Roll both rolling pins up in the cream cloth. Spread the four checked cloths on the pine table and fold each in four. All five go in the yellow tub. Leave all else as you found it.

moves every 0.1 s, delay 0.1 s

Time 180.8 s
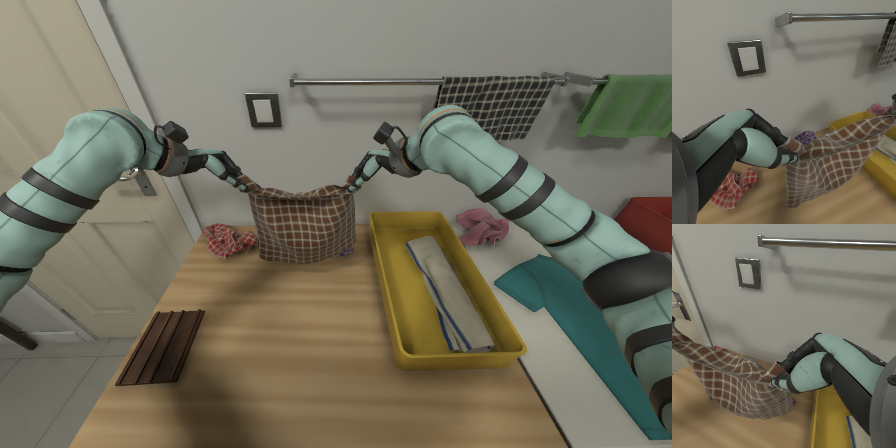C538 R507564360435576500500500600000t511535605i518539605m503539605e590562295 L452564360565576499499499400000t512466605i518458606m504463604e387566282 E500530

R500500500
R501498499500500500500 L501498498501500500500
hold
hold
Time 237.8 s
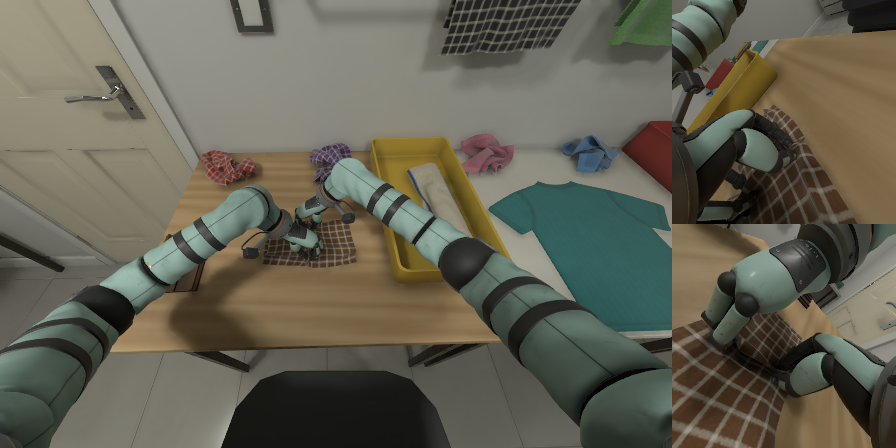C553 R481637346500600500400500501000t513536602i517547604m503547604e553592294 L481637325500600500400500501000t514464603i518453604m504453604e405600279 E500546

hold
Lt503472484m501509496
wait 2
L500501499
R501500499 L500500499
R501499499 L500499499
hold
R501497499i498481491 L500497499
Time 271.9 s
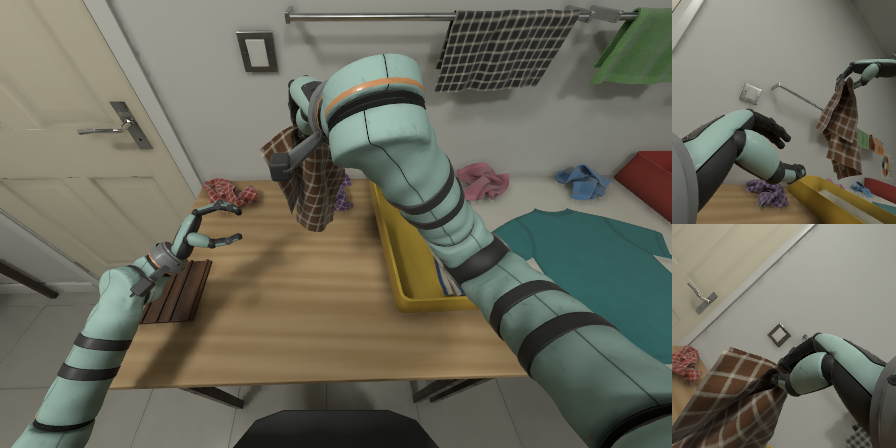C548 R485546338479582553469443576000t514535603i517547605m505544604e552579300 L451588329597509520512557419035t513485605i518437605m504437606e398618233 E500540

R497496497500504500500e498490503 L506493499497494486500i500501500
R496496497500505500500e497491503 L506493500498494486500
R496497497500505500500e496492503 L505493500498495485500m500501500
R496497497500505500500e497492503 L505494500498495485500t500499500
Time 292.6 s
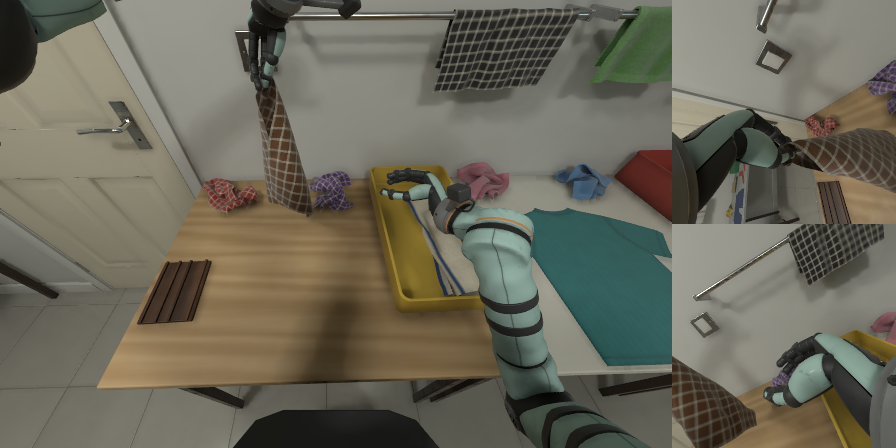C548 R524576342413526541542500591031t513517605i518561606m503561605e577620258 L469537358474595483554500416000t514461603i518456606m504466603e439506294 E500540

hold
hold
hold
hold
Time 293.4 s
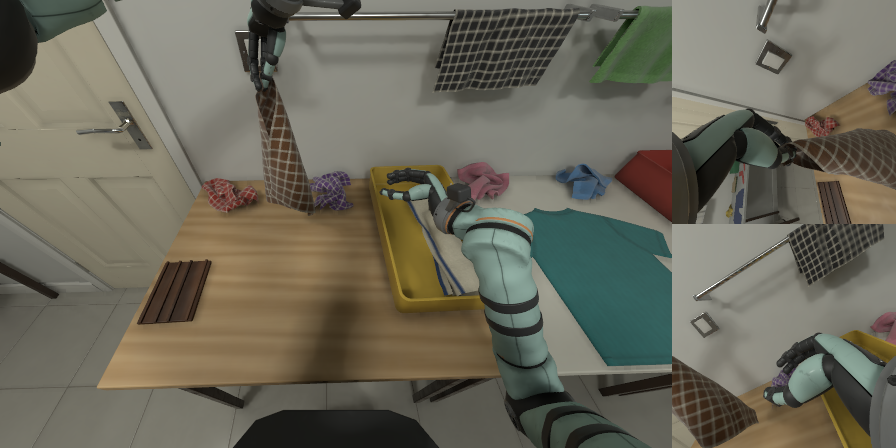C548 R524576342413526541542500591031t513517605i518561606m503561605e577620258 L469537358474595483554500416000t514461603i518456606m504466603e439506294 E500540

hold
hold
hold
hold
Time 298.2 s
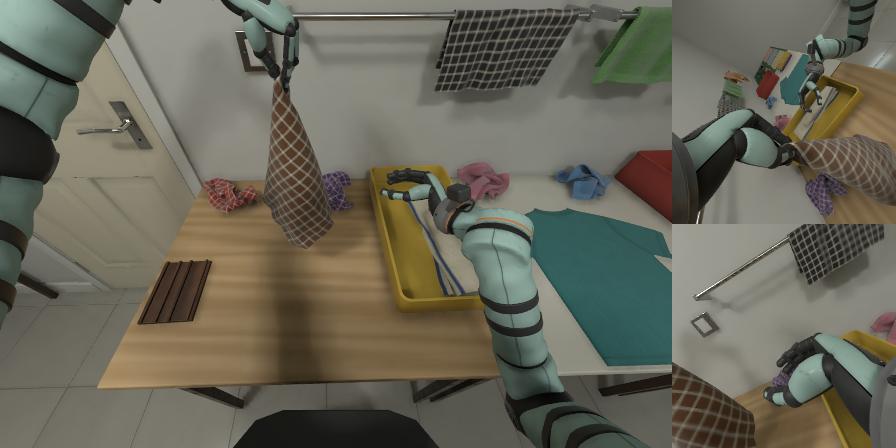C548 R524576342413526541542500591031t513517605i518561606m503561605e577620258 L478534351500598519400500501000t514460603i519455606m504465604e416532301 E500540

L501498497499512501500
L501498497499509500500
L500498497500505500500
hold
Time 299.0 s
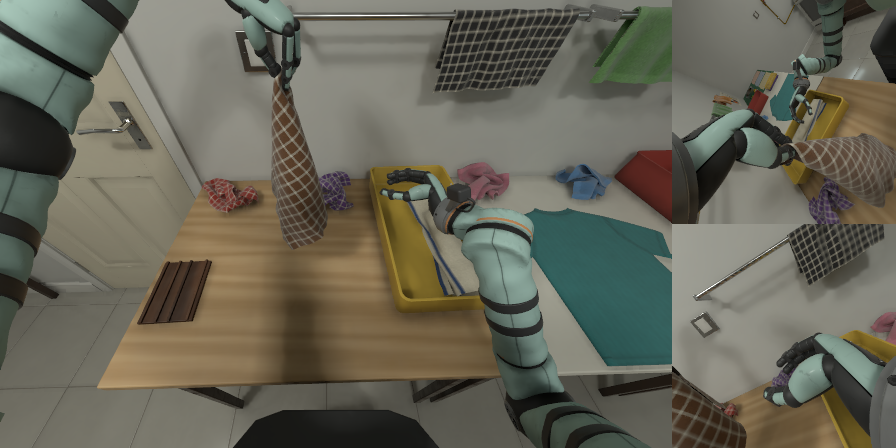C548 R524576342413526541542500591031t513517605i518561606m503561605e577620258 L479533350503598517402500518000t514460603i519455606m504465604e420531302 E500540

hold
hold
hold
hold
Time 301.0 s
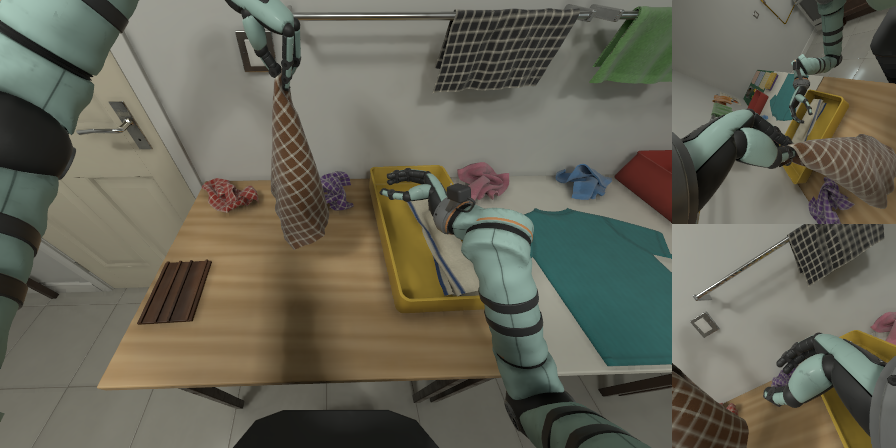C548 R524576342413526541542500591031t513517605i518561606m503561605e577620258 L479533350503598517402500518000t514460603i519455606m504465604e420531302 E500540

hold
hold
hold
hold
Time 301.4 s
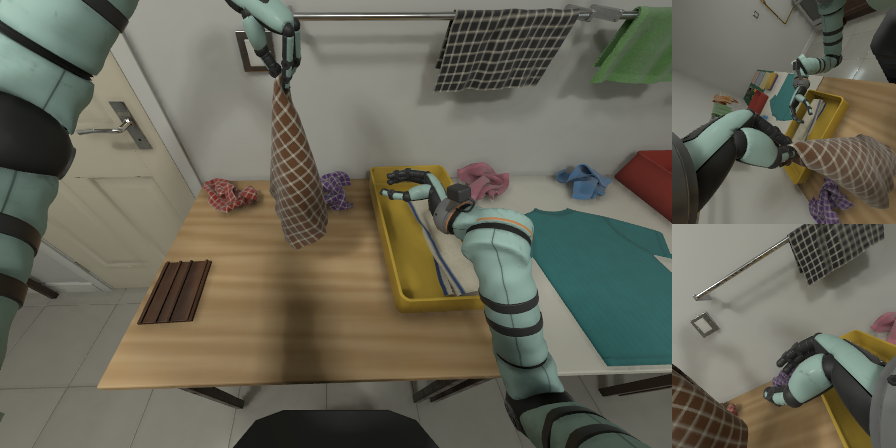C548 R524576342413526541542500591031t513517605i518561606m503561605e577620258 L479533350503598517402500518000t514460603i519455606m504465604e420531302 E500540

hold
hold
hold
hold
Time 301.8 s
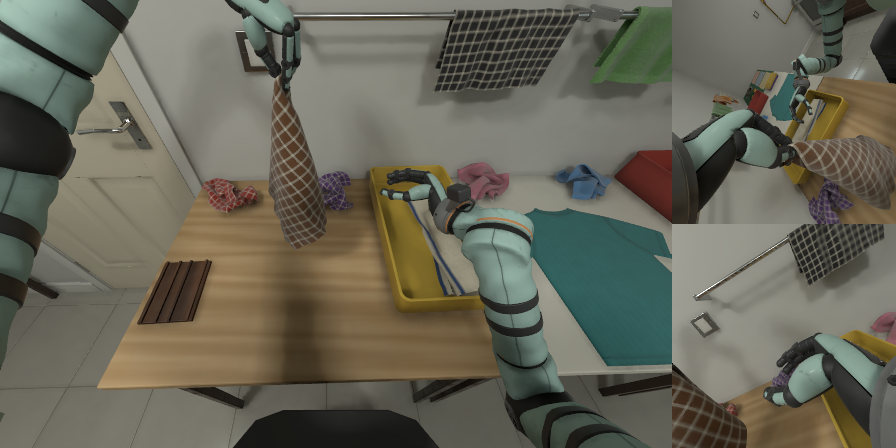C548 R524576342413526541542500591031t513517605i518561606m503561605e577620258 L479533350503598517402500518000t514460603i519455606m504465604e420531302 E500540

hold
hold
hold
hold
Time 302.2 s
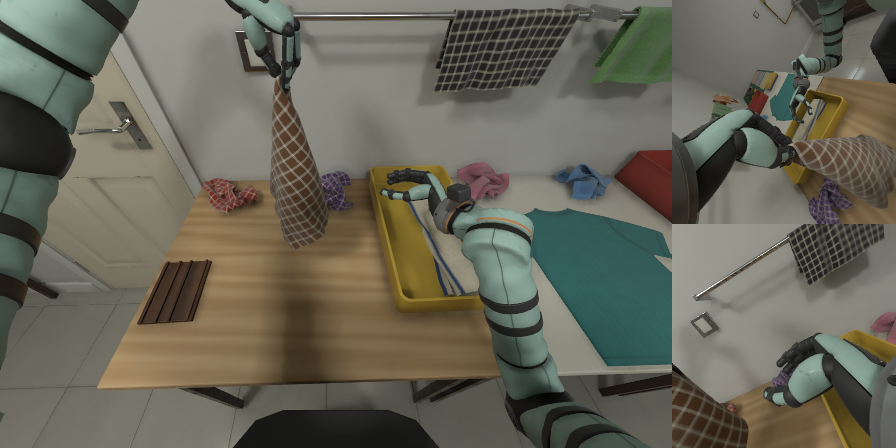C548 R524576342413526541542500591031t513517605i518561606m503561605e577620258 L479533350503599517402500518000t514460603i519455606m504465604e420531302 E500540

hold
hold
hold
hold
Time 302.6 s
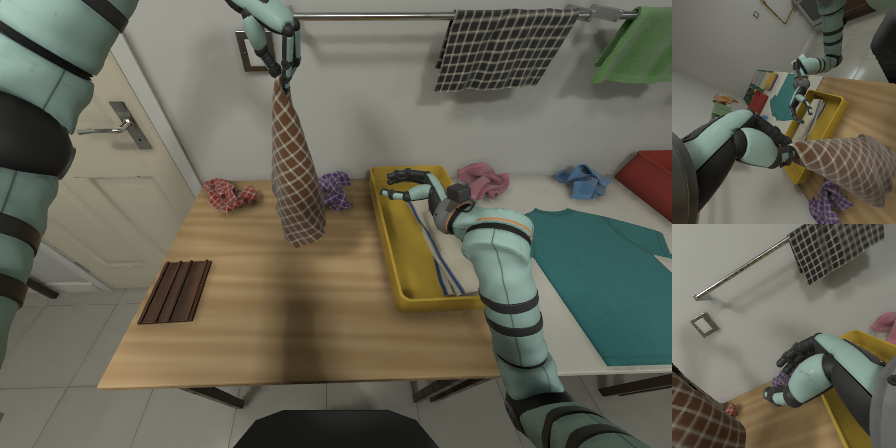C548 R524576342413526541542500591031t513517605i518561606m503561605e577620258 L479533350503599517402500518000t514460603i519455606m504465604e420531302 E500540

hold
hold
hold
hold
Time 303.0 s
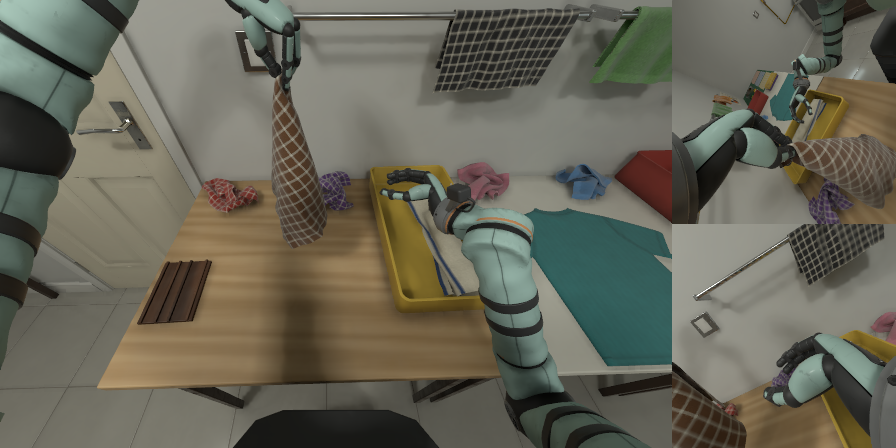C548 R524576342413526541542500591031t513517605i518561606m503561605e577620258 L479533350503599517402500518000t514460603i519455606m504465604e420531302 E500540

hold
hold
hold
hold
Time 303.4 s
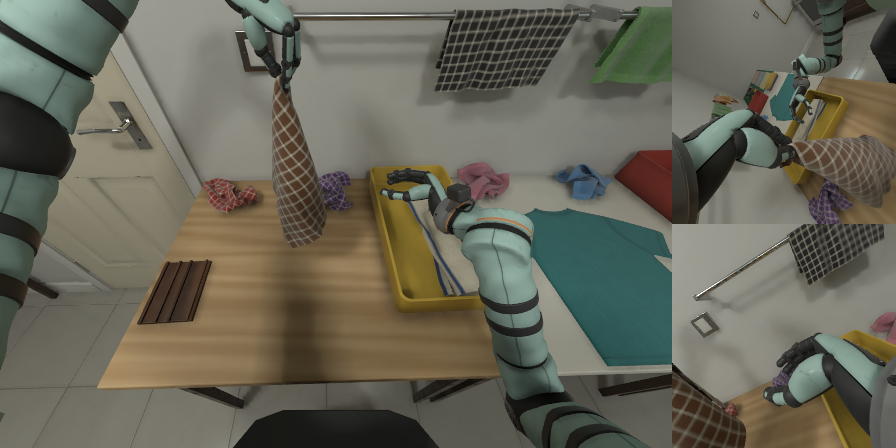C548 R524576342413526541542500591031t513517605i518561606m503561605e577620258 L479533350503599517402500518000t514460603i519455606m504466604e420531302 E500540

hold
hold
hold
hold
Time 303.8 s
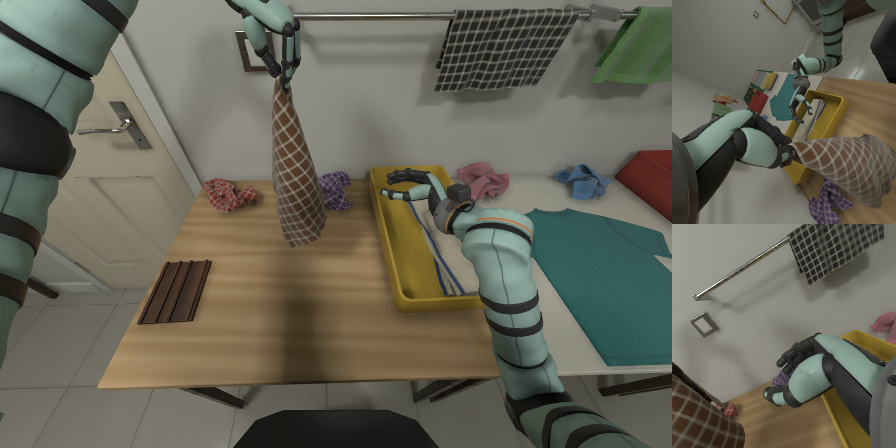C548 R524576342413526541542500591031t513517605i518561606m503561605e577620258 L479533350503599517402500518000t514460603i519455606m504466604e420531302 E500540

hold
hold
hold
hold
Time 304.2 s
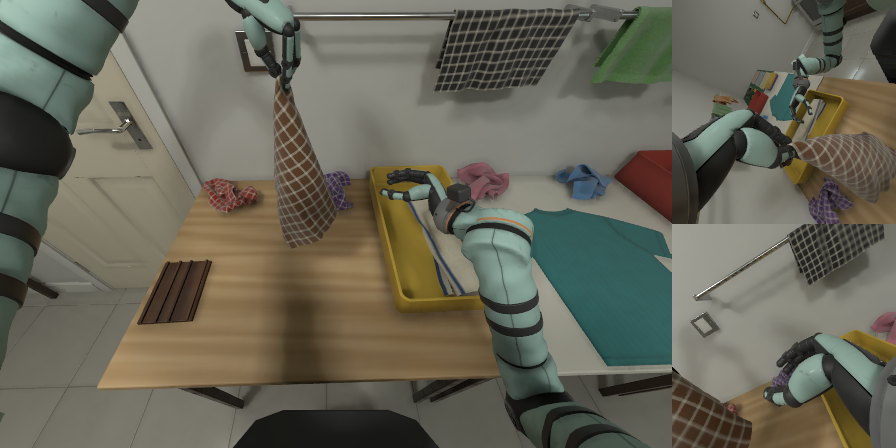C548 R524576342413526541542500591031t513517605i518561606m503561605e577620258 L479533350503599517402500518000t514460603i519455606m504466604e420531302 E500540

hold
hold
hold
hold
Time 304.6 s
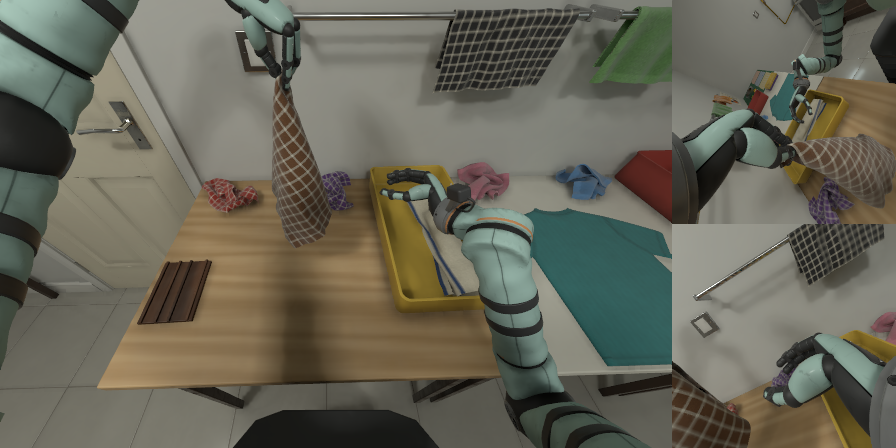C548 R524576342413526541542500591031t513517605i518561606m503561605e577620258 L479533350503599517402500518000t514460603i519455606m504466604e420531302 E500540

hold
hold
hold
hold
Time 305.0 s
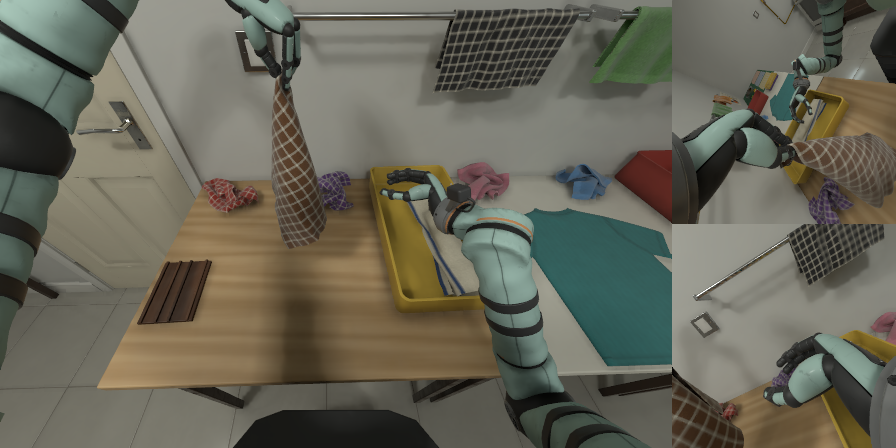C548 R524576342413526541542500591031t513517605i518561606m503561605e577620258 L479533350503599517402500518000t514460603i519455606m504465604e420531302 E500540

hold
hold
hold
hold
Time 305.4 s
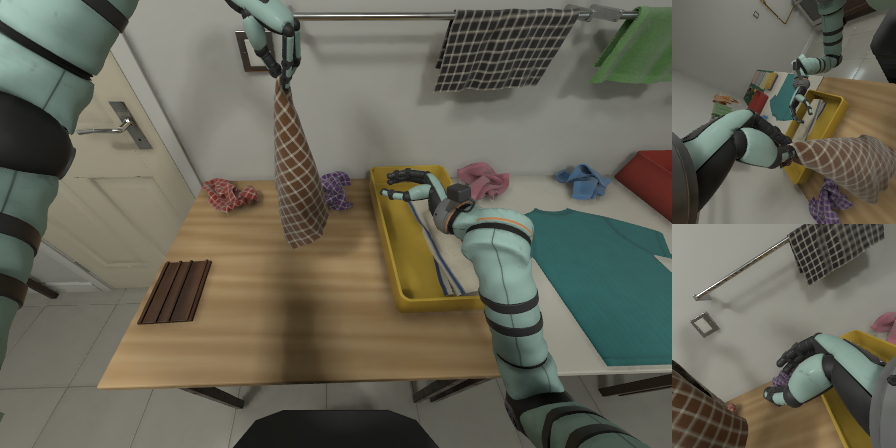C548 R524576342413526541542500591031t513517605i518561606m503561605e577620258 L479533350503599517402500518000t514460603i519455606m504465604e420531302 E500540

hold
hold
hold
hold
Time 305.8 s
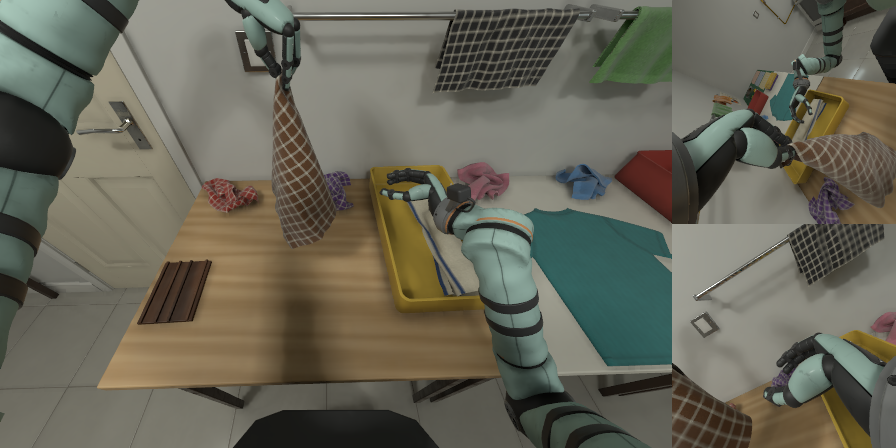C548 R524576342413526541542500591031t513517605i518561606m503561605e577620258 L479533350503599517402500518000t514460603i519455606m504465604e420531302 E500540

hold
hold
hold
hold
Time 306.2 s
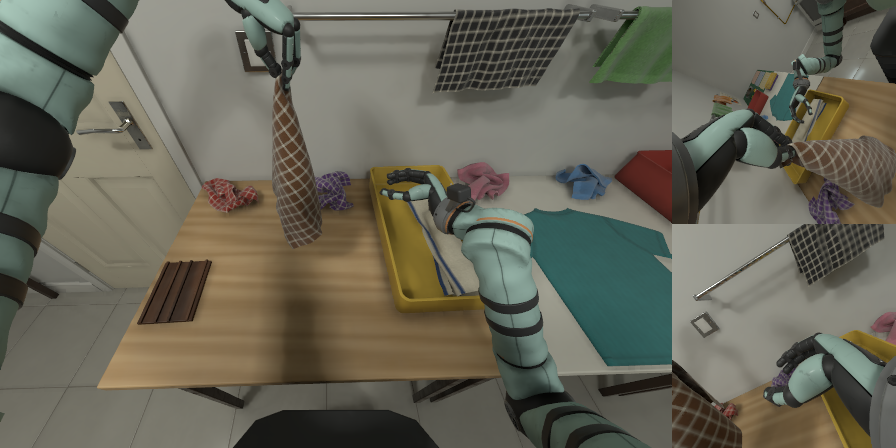C548 R524576342413526541542500591031t513517605i518561606m503561605e577620258 L479533350503599517402500518000t514460603i519455606m504466604e420531302 E500540

hold
hold
hold
hold
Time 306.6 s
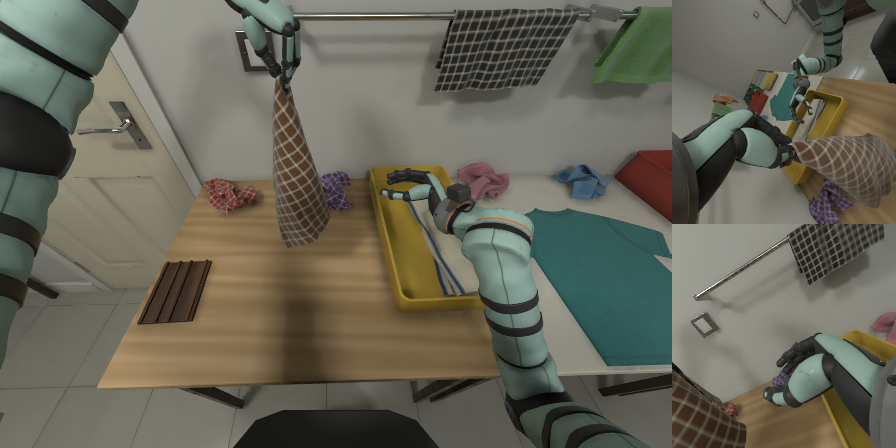C548 R524576342413526541542500591031t513517605i518561606m503561605e577620258 L479533350503599517402500518000t514460603i519455606m504466604e420531302 E500540

hold
hold
hold
hold
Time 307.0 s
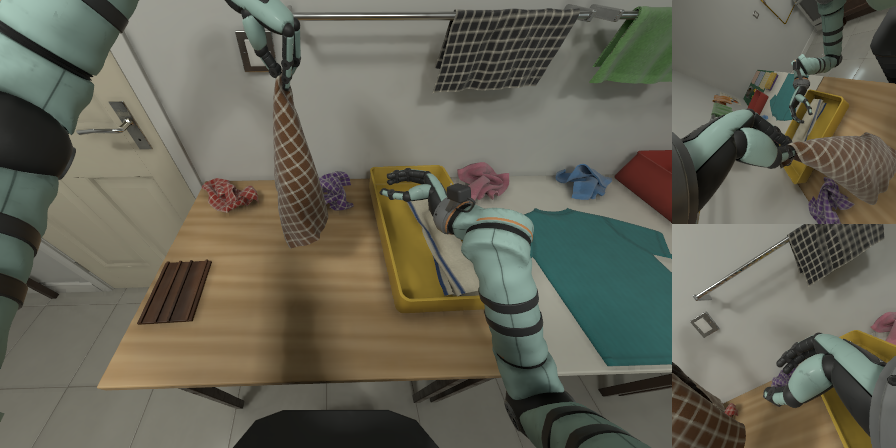C548 R524576342413526541542500591031t513517605i518561606m503561605e577620258 L479533350503598517402500518000t514460603i519455606m504466604e420531302 E500540

hold
hold
hold
hold
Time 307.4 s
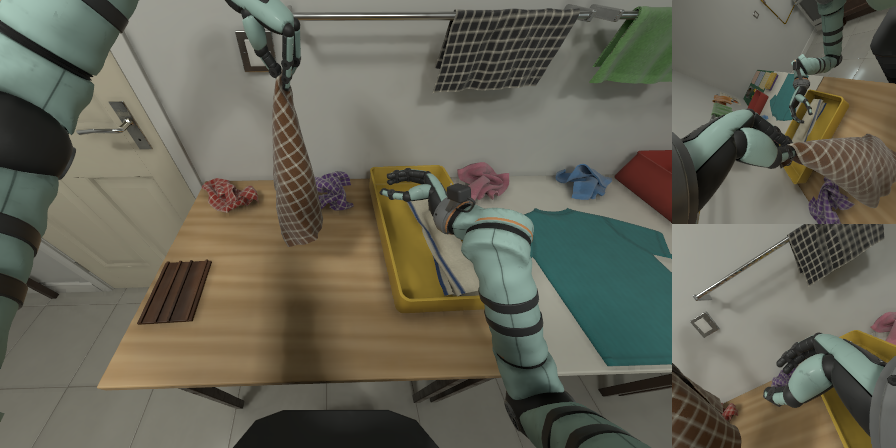C548 R524576342413526541542500591031t513517605i518561606m503561605e577620258 L479533350503598517402500518000t514460603i519455606m504466604e420531302 E500540

hold
hold
hold
hold
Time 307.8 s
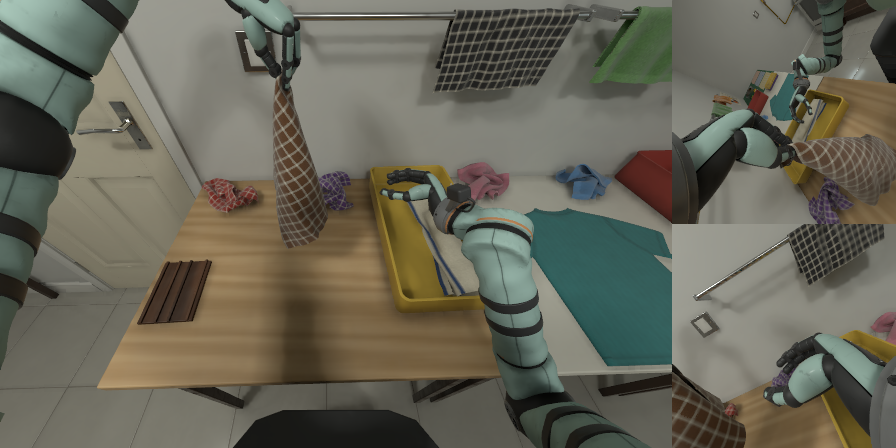C548 R524576342413526541542500591031t513517605i518561606m503561605e577620258 L479533350503599517402500518000t514460603i519455606m504466604e420531302 E500540

hold
hold
hold
hold
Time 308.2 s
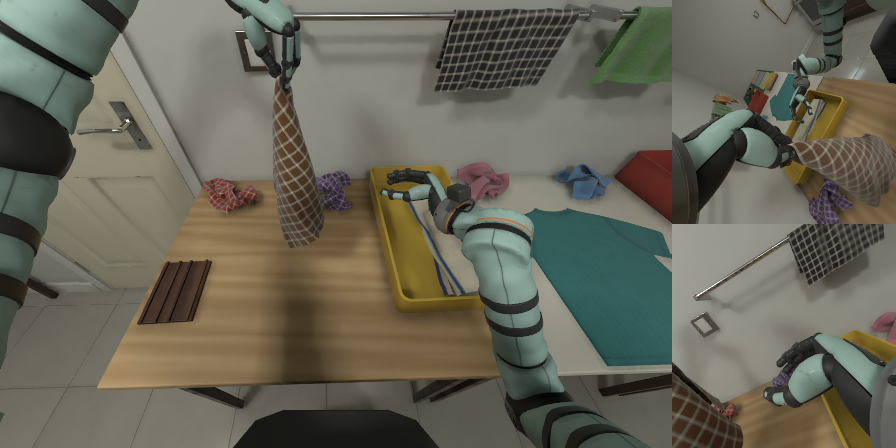C548 R524576342413526541542500591031t513517605i518561606m503561605e577620258 L479533350503598517402500518000t514460603i519455606m504466604e420531302 E500540

hold
hold
hold
hold
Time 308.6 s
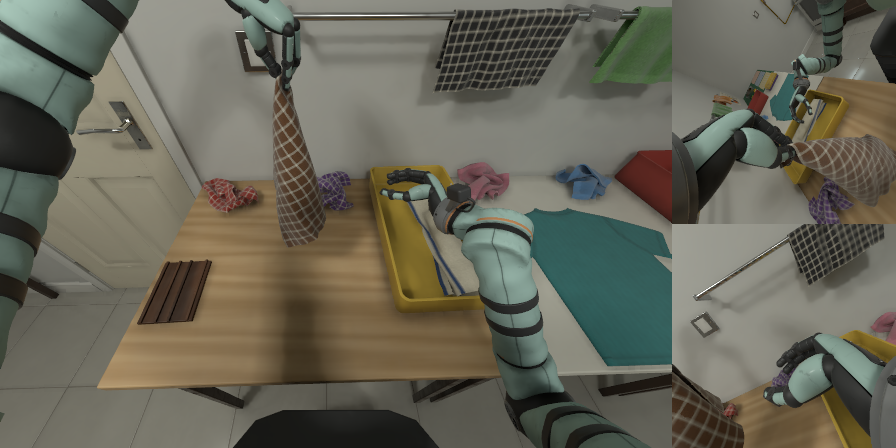C548 R524576342413526541542500591031t513517605i518561606m503561605e577620258 L479533350503598517402500518000t514460603i519455606m504466604e420531302 E500540

hold
hold
hold
hold
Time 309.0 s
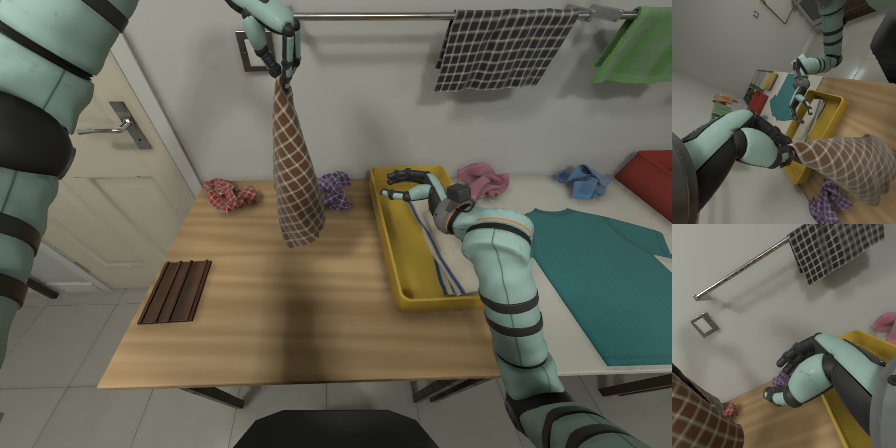C548 R524576342413526541542500591031t513517605i518561606m503561605e577620258 L479533350503599517402500518000t514460603i519455606m504466604e420531302 E500540

hold
hold
hold
hold
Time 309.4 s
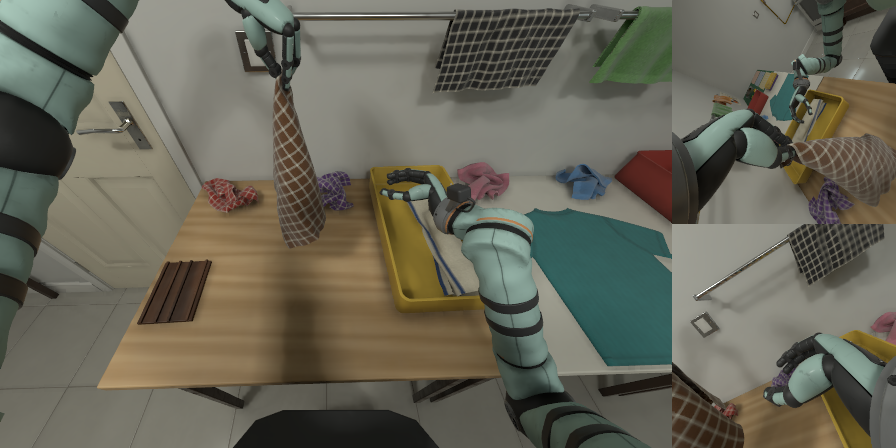C548 R524576342413526541542500591031t513517605i518561606m503561605e577620258 L479533350503598517402500518000t514460603i519455606m504466604e420531302 E500540

hold
hold
hold
R500500499500500501500 L501498498501502499500
R501501499500500502500 L502498496503504499500
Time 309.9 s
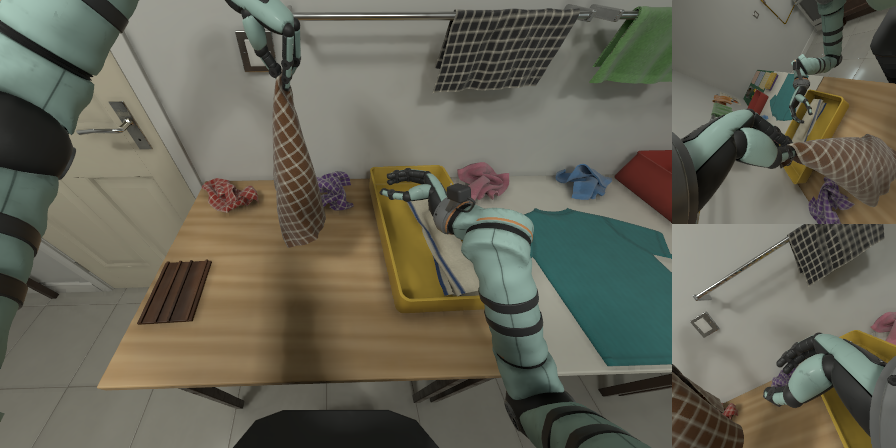C548 R524576342413526541542500591031t513517605i518561606m503561605e577620258 L479533350503598517402500518000t514460603i519455606m504466604e420531302 E500540

R502502499501499502500 L503498495504505498500
R502503499501499502500 L503497495504507498500
R502503499501499503500 L504498494504508498500
R502503500502499503500t500499500i500501500 L504498494504508497500
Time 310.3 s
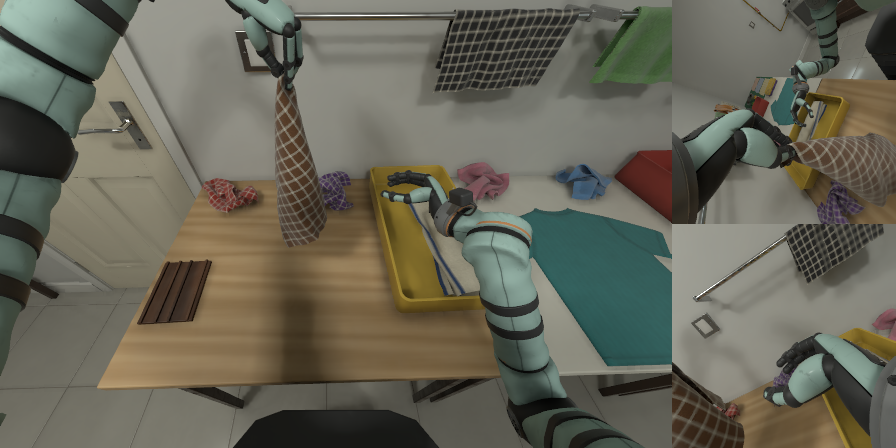C548 R525578342411523540541500591031t513517605i518561606m503561605e578621256 L480533349507597522404501526000t514460603i519455606m504466604e420532303 E500540

R502504500501499503500 L504498494505507497500
R501504499501499503500m500501500 L504498495505507498500
R501503499501499503500 L503498495504508498500
R502503500501499502500 L503498494505508498500
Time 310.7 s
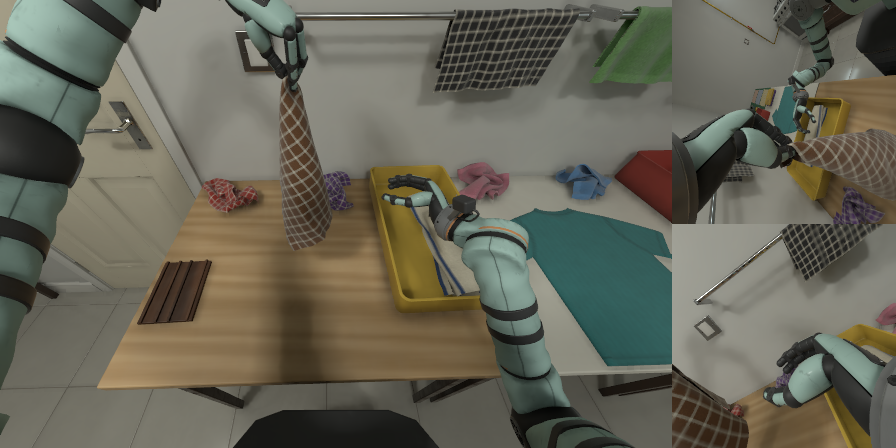C548 R526580342410518539540500592032t513517605i518562606m503561605e578622253 L482533348514595527407502537000t514460603i519455606m504466604e419534303 E500540

R502503500501499502500 L503497494505507498500
R502503500501499503500 L503497495504507497500
R502503499502499503500 L504498495504508497500
R501504499502499503500 L504498495505508498500
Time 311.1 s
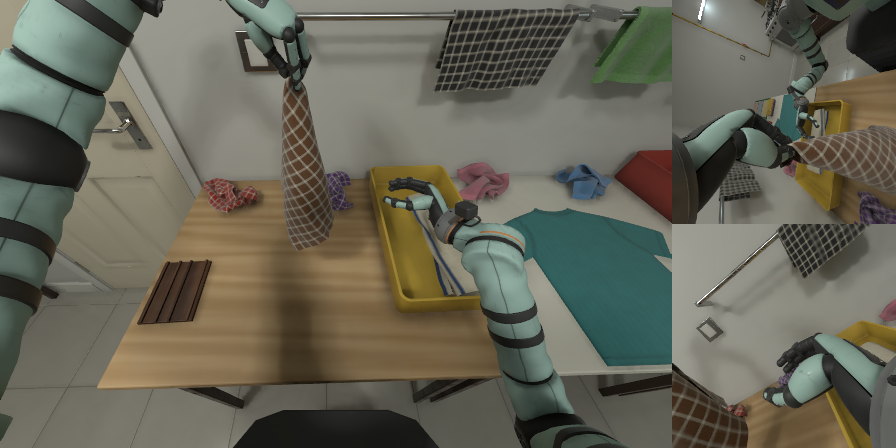C548 R526582343409514538538500592033t513517605i518562606m503562605e579623250 L484532346521593532412503548000t514460603i519455606m504466604e419537303 E500540

R501504500501499502500 L504498494505507498500
R502503500501499502500t500499500i500501500m500501500 L504498494505507498500
R502503499501499503500 L503497494505508498500
R501503499501499503500 L503498495504508497500
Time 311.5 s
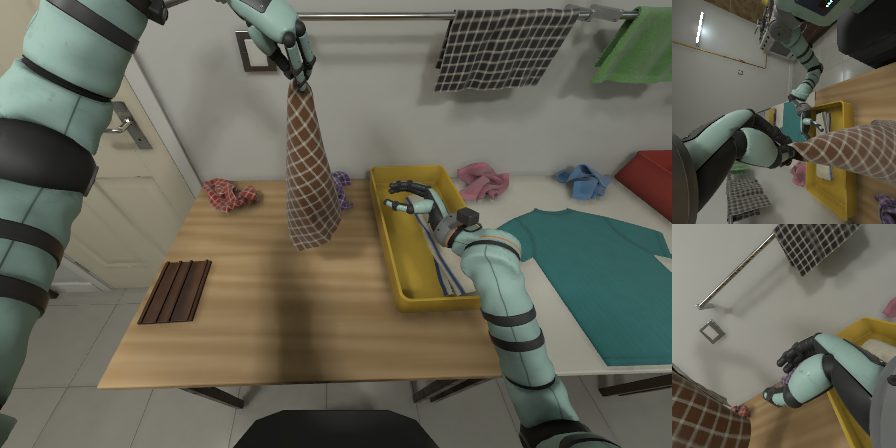C548 R527584343407510537537500593033t513516605i518562606m503562605e580623248 L486532344528589536419502558000t514460603i519455606m504466604e420539304 E500540

R501503500501499503500 L503498495504507497500
R502503500501499503500 L503498495505507498500
R501502499501499502500 L503498496504506498500
R501502499501499501500 L502498496502504499500
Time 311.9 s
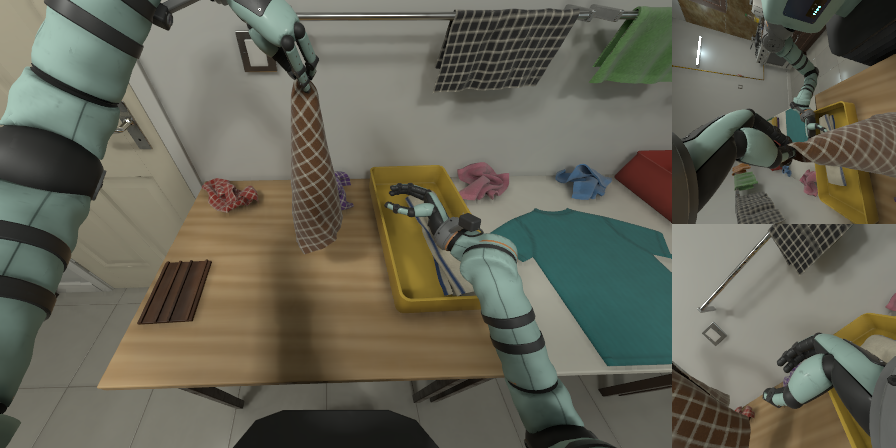C548 R528586343407504535535500594035t513516605i518563606m503563605e581623246 L488531342535585538426500567000t514460603i519455606m504466604e421540304 E500540

L501498497501502500500
L500499498501501500500
R499498499
hold
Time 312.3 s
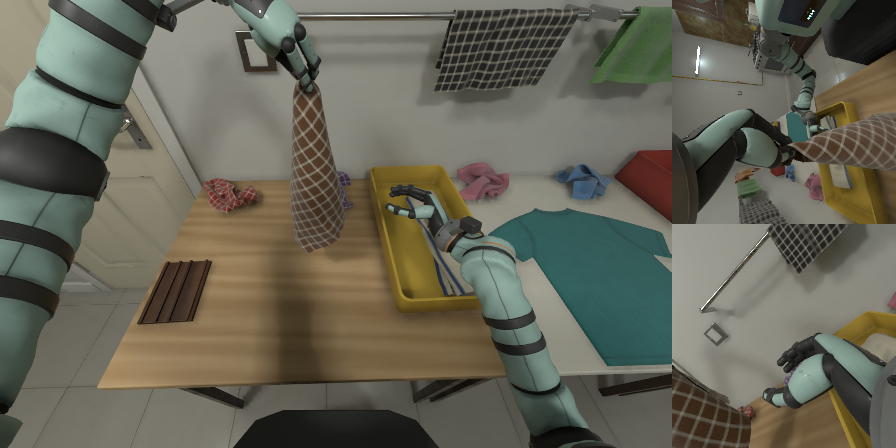C548 R528586343406503535535500594035t513516605i518563606m503563605e582623245 L489531342538584539429500570000t514460603i519455606m504466604e421541304 E500540

hold
L500498499
hold
hold
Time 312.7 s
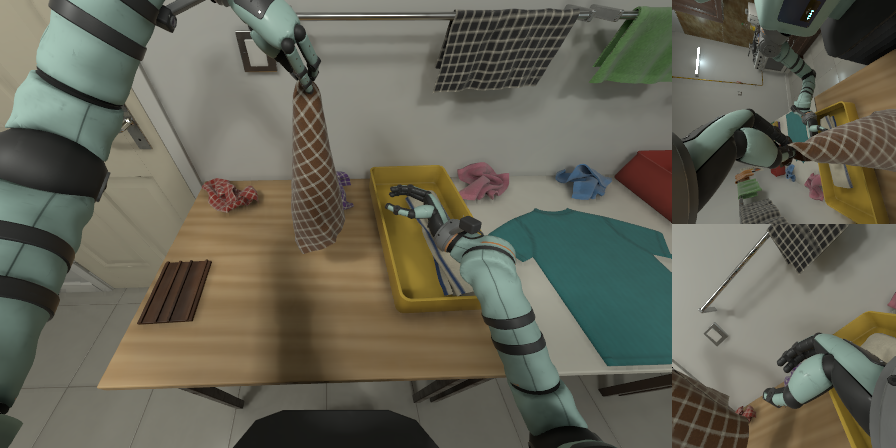C548 R528586343406503535535500594035t513516605i518563606m503563605e582623246 L489531342538584539429500570000t514460603i519455606m504466604e421541304 E500540

hold
hold
hold
hold
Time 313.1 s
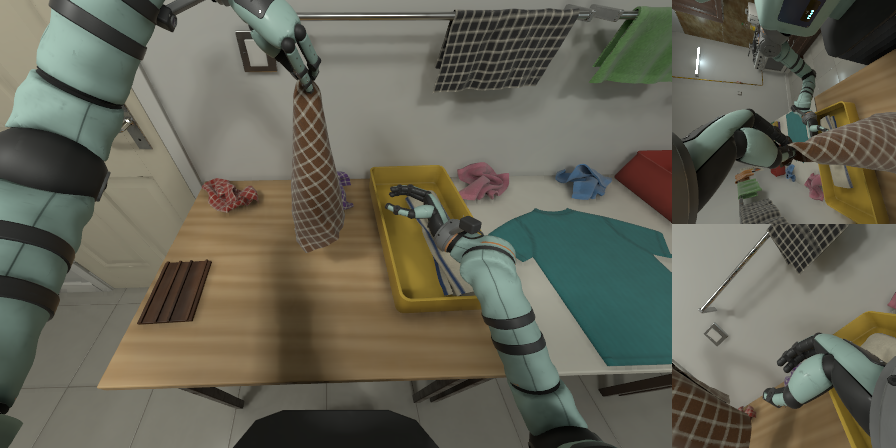C548 R528586343406503535535500594035t513516605i518563606m503563605e582623246 L489531342538584539429500570000t514460603i519455606m504466604e421541304 E500540

hold
hold
hold
hold
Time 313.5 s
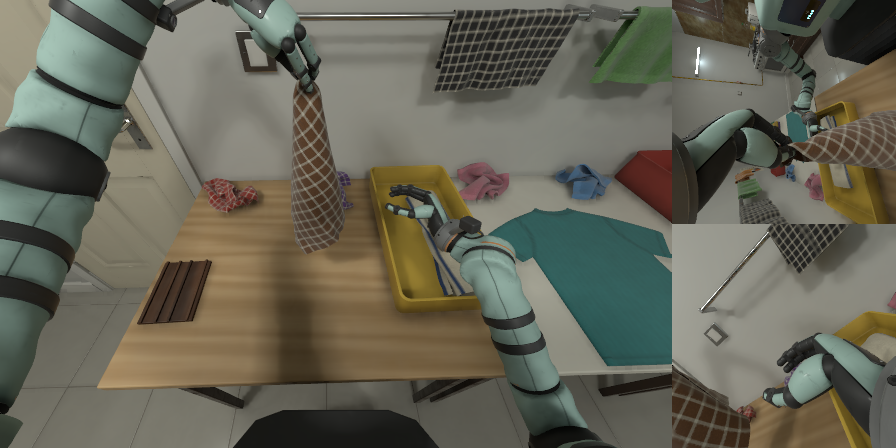C548 R528586343406503535535500594035t513516605i518563606m503563605e582623246 L489531342538584539429500570000t514460603i519455606m504466604e421541304 E500540

hold
hold
hold
hold
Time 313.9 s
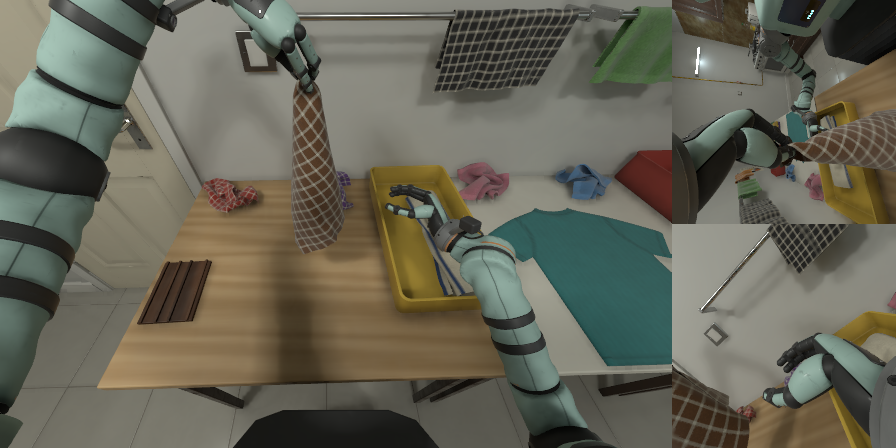C548 R528586343406503535535500594035t513516605i518563606m503563605e582623246 L489531342538584539429500570000t514460603i519455606m504466604e421541304 E500540

hold
hold
hold
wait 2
R500498498501498497500 L505500510500498500500
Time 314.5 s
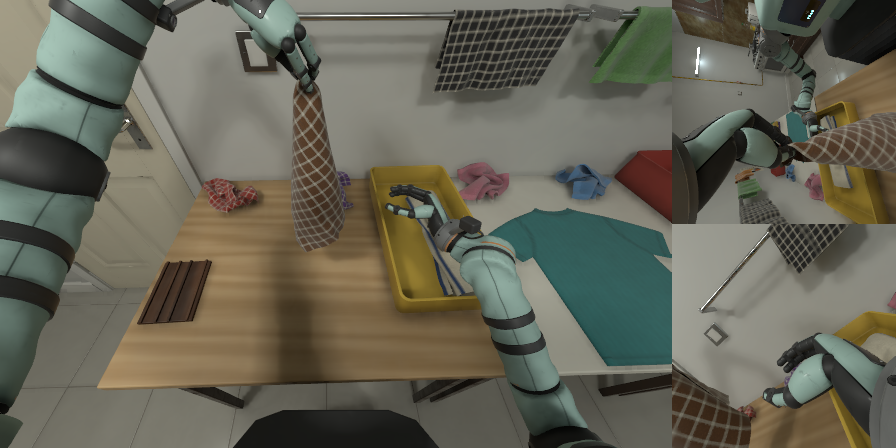C548 R528586343406503535535500594035t513516605i518563606m503563605e582623246 L489531342538584539429500570000t514460603i519455606m504466604e421541304 E500540

R500498497502496494500 L511502522499495500500
R501498497504494491500 L517504531499493501500
R501498497505492488500 L520505536499492502500
R501498496505492487500 L518507534499492501500
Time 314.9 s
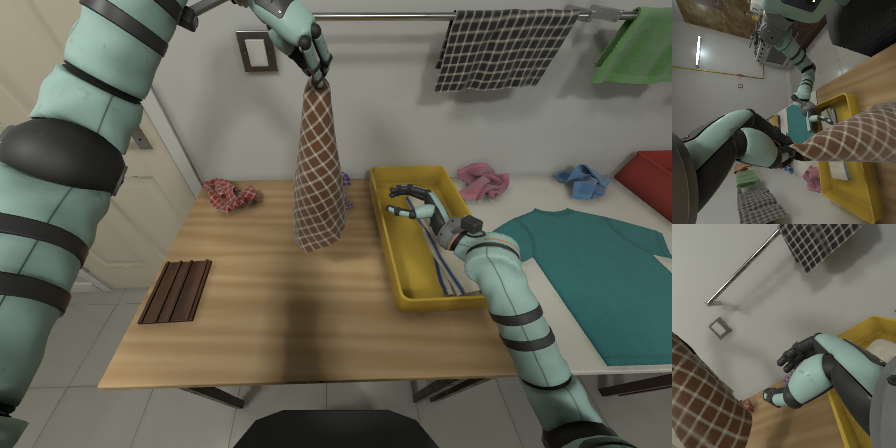C548 R528586342405510529529494596035t513516605i518563606m503563605e588620247 L493532351535585540425500566000t514460603i519455606m504466604e429539306 E500540

R501498496505492488500 L515509528500493501500
R500497496505491487500 L509510519500495501500
R499497495506491487500 L504510511500497501500
R499497495506491487500 L500512504500498501500
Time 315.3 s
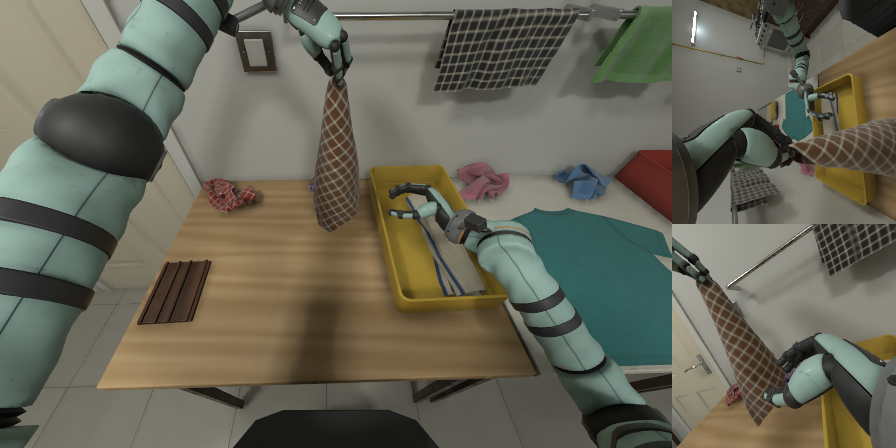C548 R528587341406528519514482597035t513516605i518563606m503563605e600611252 L499537364529587541419500558000t515460603i519455606m504466604e441533305 E500540

R499497495506491487500 L497514498499499501500
R499498496506491486500 L495516495
R498498496506491486500 L494518493
R498497495506492487500 L493520492499500501500
